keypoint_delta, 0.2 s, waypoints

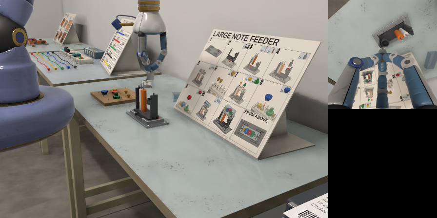R -39 164 885, 1 100 -1, 51 1 86, 2, tips 0 -8 146, 8 5 146, -8 5 146. Base. Camera 340, 0 32 95, 100 -1 0

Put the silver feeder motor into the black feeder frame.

R500529510502501506498500498t500512493i484491489m515492490
